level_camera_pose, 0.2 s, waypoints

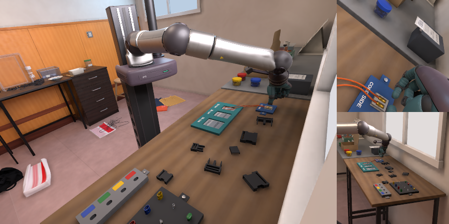R 417 369 683, -1 100 0, 64 1 77, 4, tips 18 33 106, 18 61 108, 6 43 71, -10 40 63, -22 39 56. Base. Camera 404, -6 46 89, 99 13 0
R604592421499600500564501577004t500500500i500500500m500500500r500500500l500500500 B500500500

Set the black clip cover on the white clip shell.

Ri500501500m500500502r500501502l501500502
